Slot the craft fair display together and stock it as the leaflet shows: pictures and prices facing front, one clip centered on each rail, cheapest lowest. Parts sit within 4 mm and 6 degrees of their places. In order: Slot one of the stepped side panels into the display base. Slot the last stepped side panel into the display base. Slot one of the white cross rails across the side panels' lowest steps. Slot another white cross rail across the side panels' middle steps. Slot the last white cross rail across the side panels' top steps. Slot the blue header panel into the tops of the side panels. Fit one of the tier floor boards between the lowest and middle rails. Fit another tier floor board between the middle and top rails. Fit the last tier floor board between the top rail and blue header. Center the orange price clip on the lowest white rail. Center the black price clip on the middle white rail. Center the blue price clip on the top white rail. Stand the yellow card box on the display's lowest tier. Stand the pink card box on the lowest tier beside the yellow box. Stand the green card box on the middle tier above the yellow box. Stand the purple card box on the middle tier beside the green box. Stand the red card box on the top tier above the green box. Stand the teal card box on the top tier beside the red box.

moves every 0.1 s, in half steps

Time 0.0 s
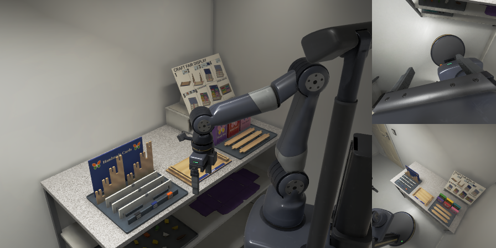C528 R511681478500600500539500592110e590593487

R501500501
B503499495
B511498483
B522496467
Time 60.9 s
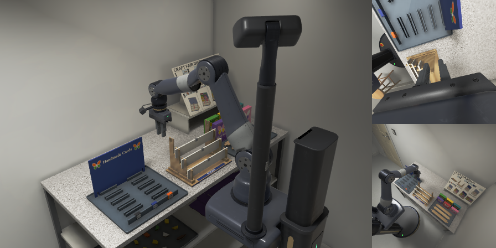C528 R466704602500600500431500572024e523609551

R408496461
R408496461
R409496460
R411496461
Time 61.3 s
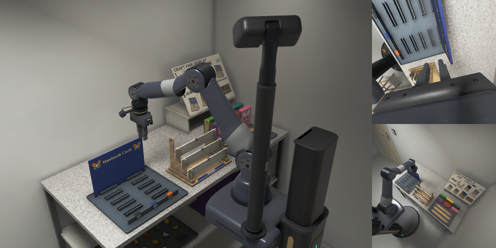C528 R445703593500600500431500573024e511615550

R412496463
R414498464
R422500466
R438502473
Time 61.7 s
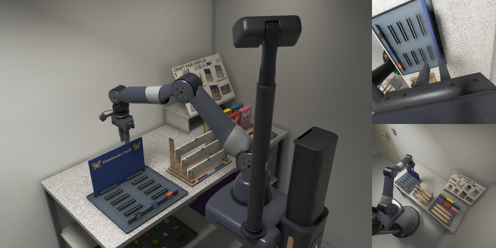C528 R426703585500600500431500573024e499625548

R455506481501500501500
R471512487
R486512492
R496506496
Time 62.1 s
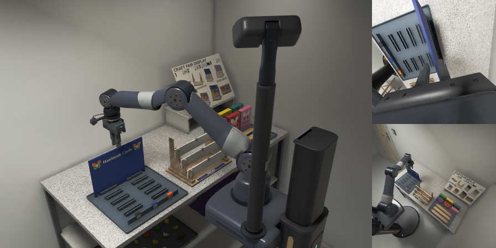C528 R418706582500600501431500573024e494631547

R500500500
hold
hold
hold
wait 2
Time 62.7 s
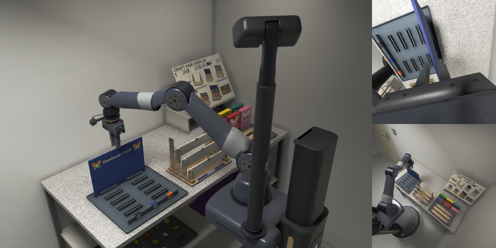C528 R418706582500600501431499573024e494631547

hold
R506498500
hold
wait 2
R503512500
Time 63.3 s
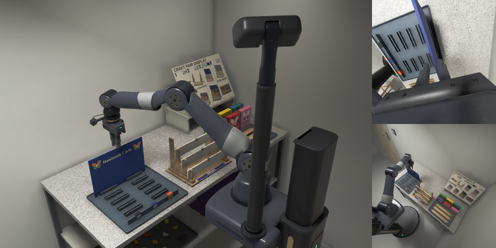C528 R418706582500600501431500573024e494631547

R504528498
R504540498
R503542500
R503538500
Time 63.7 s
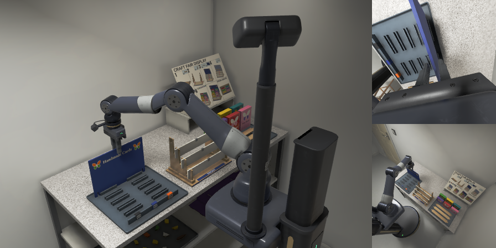C528 R418713582500600501431500572024e493633548

R503530500
R503516500
hold
R503498500
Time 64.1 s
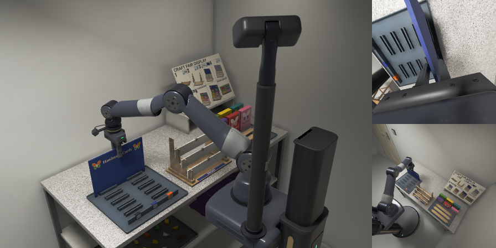C528 R418719582500600501431499572024e492634548

R503498500500500500476
hold
hold
hold
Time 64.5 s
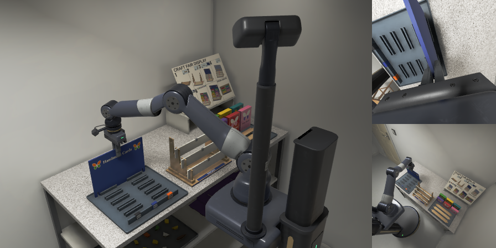C528 R418719582500600501431500572006e492634548

hold
hold
R503494500
R503480500
R506462500
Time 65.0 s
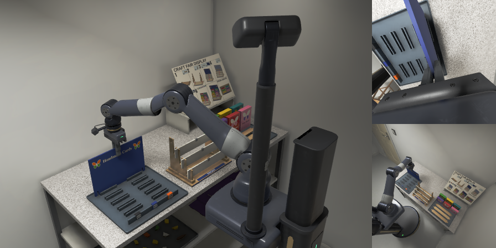C528 R418717582500600501431500572006e492634548

R510454504
R519454509
R532456518
R548456525
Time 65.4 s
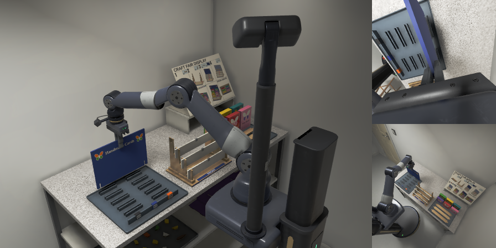C528 R423707585500600501431500572006e496629548

R562452536
R573446542
R578444545
R581446545
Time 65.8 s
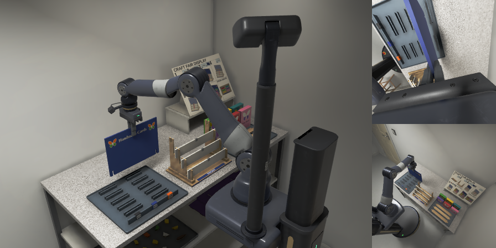C528 R436697593500600500431499572006e507619550

R583446546
R581446548
R580446546
R581446545
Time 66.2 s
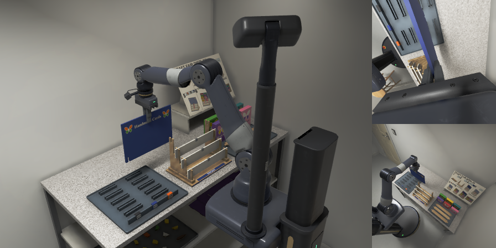C528 R456685605500600500431500572006e519611551

R581448545
R581448545
R583448546
R583450546
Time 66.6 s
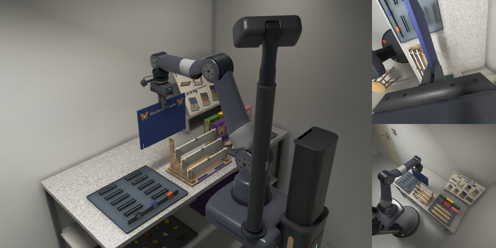C528 R474674615500600500431500572006e529606552

R585452543
R587456542
R588466537
R583478530
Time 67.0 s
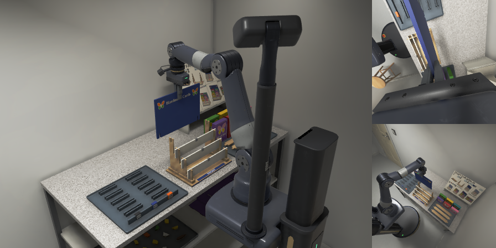C528 R490667623500600500431500573006e537603552

R569490523
R554498515
R536508508
R523514505
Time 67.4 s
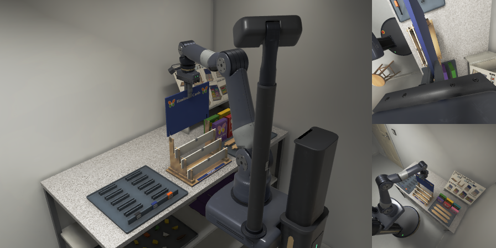C528 R503667627500600500431500572006e542602552

R513510501
R507502501
hold
hold
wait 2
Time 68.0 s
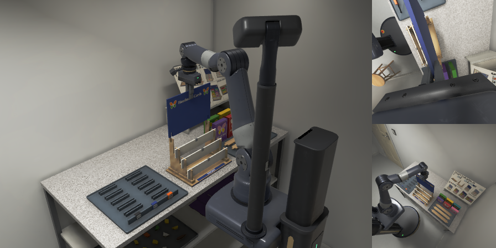C528 R504668627500600501431500573006e543602552

hold
hold
hold
R500500497
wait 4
R503500500
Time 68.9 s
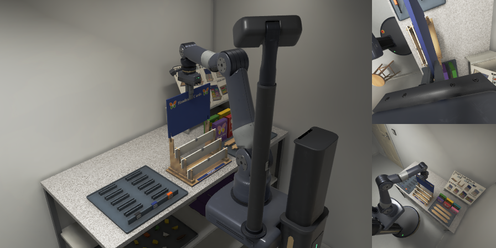C528 R504669627500600500431500573006e543602552

R503506500
R501512499
R501516499
R501522499
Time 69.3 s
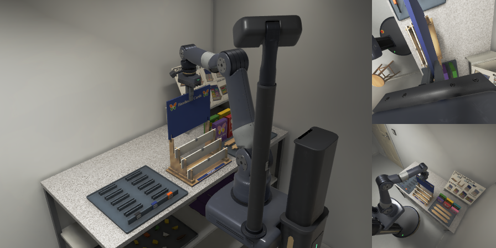C528 R504671627500600501431500573006e543602553

R501524499
R501522499
R501518499
R501518499
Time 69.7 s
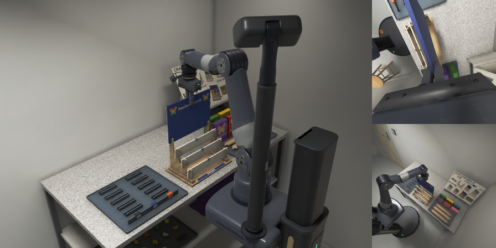C528 R504677627500600501431500573006e542602553

R501524499
R501528499
R501520499
R501508499
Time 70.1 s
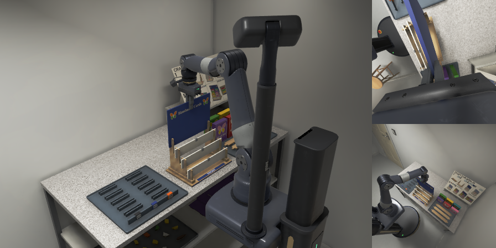C528 R503682627500600501431500573006e542603554

hold
hold
R501500499500500500518
hold
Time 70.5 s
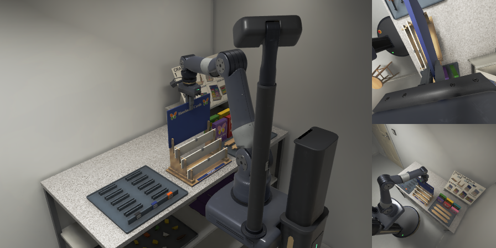C528 R503683627500600501431500573008e542603554

hold
hold
hold
hold
R503490500
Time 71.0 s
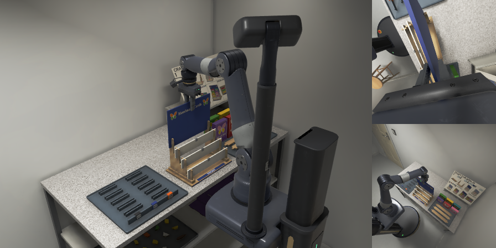C528 R503683627500600501431500573024e542603554

R504474498
R503458497
R501444499
R500444500
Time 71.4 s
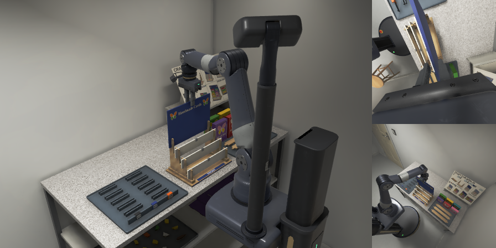C528 R504674627500600501431500573024e543602553

R500456500
R501474499
R501488499
hold
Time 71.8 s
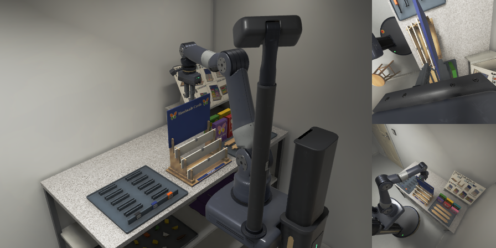C528 R504668627500600501431500573024e543602552

hold
hold
B500497500
B500488500
B501474500
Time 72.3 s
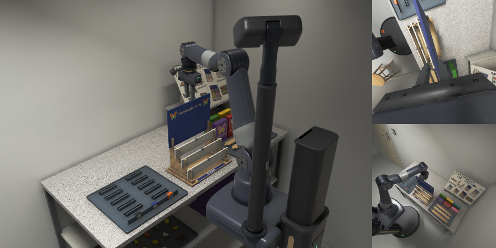C528 R505668628501600501431500573024e544602554

B501461500
B501452500
B501444500
B502439500
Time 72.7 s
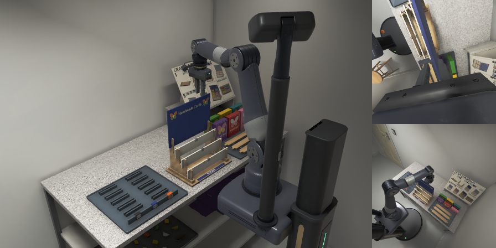C528 R519668643500600501431500573024e558602568

B502439500
B502441500
B501447500
B501455500
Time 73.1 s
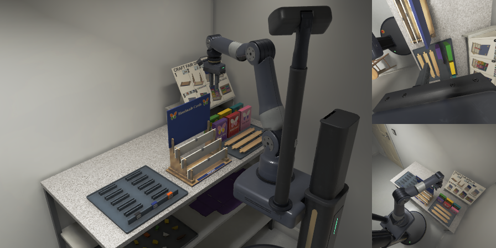C528 R537668662500600500431500573024e576602587

B501465500
B501477500
hold
hold
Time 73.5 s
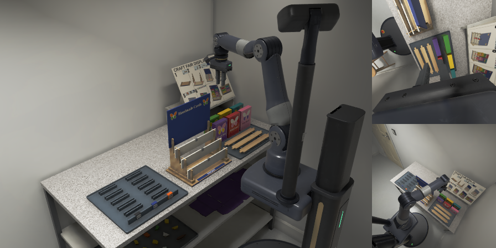C528 R545668669500600500431500573024e583602594

hold
hold
hold
R507492498
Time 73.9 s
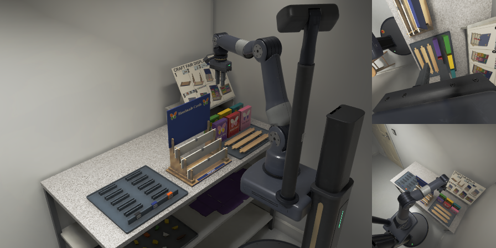C528 R544668669500600501431500573024e583602594

R514486499499500501500
R523498502
R533520506499500501500
R546540509499500501500
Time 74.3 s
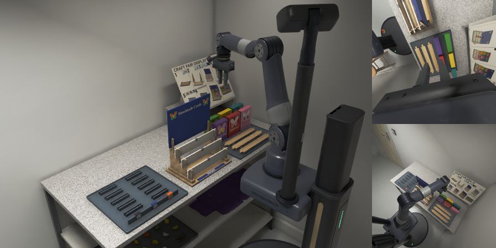C528 R549669669499600500431500573024e585601594

R557554512499500501500
R564566513499500501500
R569572514499500501500
R570572515499500501500
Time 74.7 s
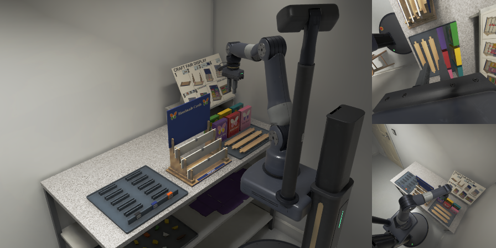C528 R562683672498600498431500572024e589601596

R570572515499500501500
R570574515499500501500
R569574514499500501500
R569574517
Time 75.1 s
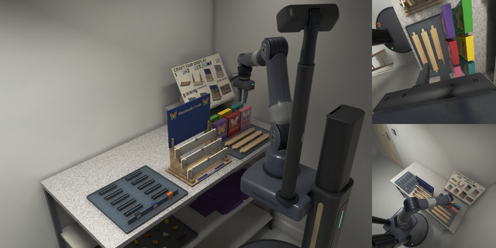C528 R577699676497600496431500572024e593604603

R567572516499500501500
R567574516
R566574517
R567576518499500501500
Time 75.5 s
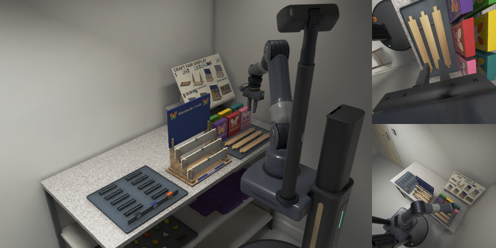C528 R590714679496600495431500572024e598610613

R567574518
R567574518499500501500
R564576519
R564576519
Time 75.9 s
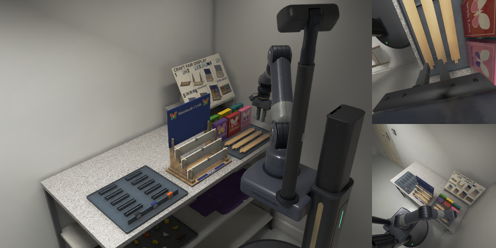C528 R606733684494600494431500572024e606619624

R563576517499500501500
R554566515
R546560512
R530544509
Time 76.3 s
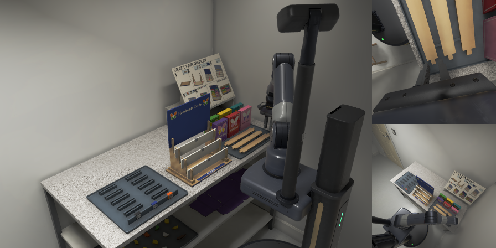C528 R619748688493599493431500572024e613630632

R517532505
R507518501
R503508500
hold
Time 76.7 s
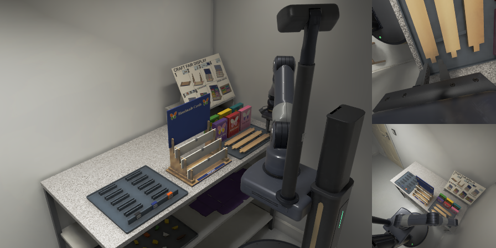C528 R621753689493600493431500572024e615634635

hold
hold
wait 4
R497498497
hold
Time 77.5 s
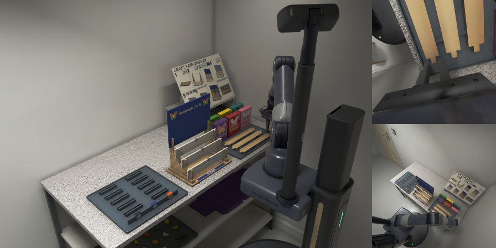C528 R621753689493600493431500572024e614634635

hold
hold
R501504501
R504510504500500503500
R503516503
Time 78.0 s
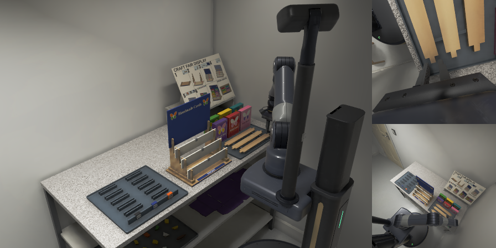C528 R621754689493599493431500572024e615635635

R500518500500500500500
R499512499
R499506499
hold
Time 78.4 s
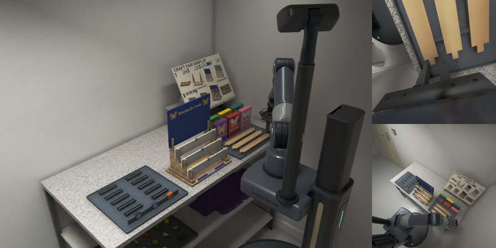C528 R621757689493599493431500572024e615637637

hold
R501498499500500500497
R501498499500500500496
hold
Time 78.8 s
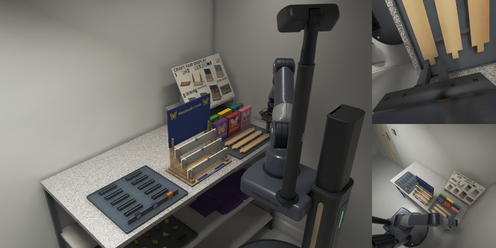C528 R621757689493599493431500572020e615637637

R499498499500500500497
hold
R499498499500500500497
hold
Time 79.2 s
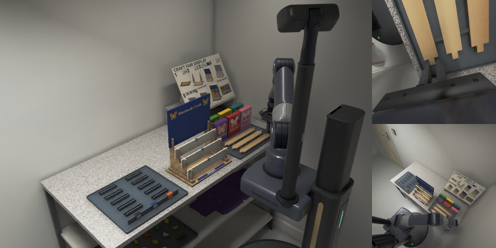C528 R621757689493599493431500572014e615637637

R501500499500500500497
hold
hold
R499496499
